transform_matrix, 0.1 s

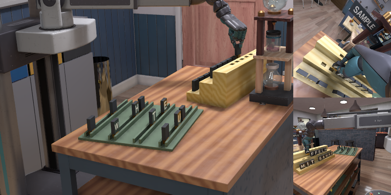R 784 252 172, -3 0 -100, 98 -21 -3, 0, tips 16 40 122, 16 63 122, 7 33 70, -8 29 64, -17 31 56. Camera 1322 -1745 664, -42 85 -33, 90 42 -5
matrix: 0.206 0.978 -0.032 0.784 0.979 -0.206 0.003 0.252 -0.003 -0.032 -0.999 0.172; gripper: 0.000; thumb: 0.016 0.040 0.122; index: 0.016 0.063 0.122; middle: 0.007 0.033 0.070; ring: -0.008 0.029 0.064; little: -0.017 0.031 0.056

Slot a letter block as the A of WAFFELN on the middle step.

matrix: 0.202 0.979 -0.030 0.784 0.979 -0.202 0.015 0.253 0.009 -0.032 -0.999 0.155; thumb: 0.017 0.057 0.115; index: 0.017 0.050 0.120; middle: 0.007 0.032 0.069; ring: -0.008 0.028 0.064; little: -0.017 0.031 0.057
